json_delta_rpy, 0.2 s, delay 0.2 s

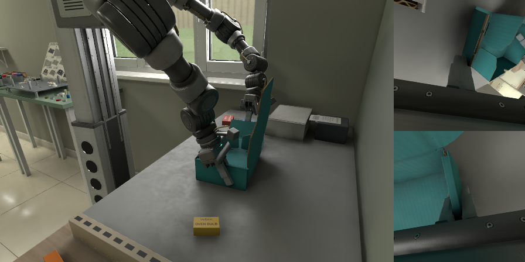R 501 -186 828, 45 -1 -89, -6 -100 -2, 9. L 490 167 857, -5 -65 -76, -4 -76 65, 0. Base. Camera 626 -751 1224, -34 86 -39, 94 35 -3

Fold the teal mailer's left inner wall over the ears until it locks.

{"right": {"position": {"x": -0.6, "y": -1.3, "z": 1.9}, "grip": 0.07}, "left": {"position": {"x": 0.7, "y": -5.1, "z": -14.0}, "rotation": {"roll": 11.4, "pitch": -0.6, "yaw": -0.1}}}
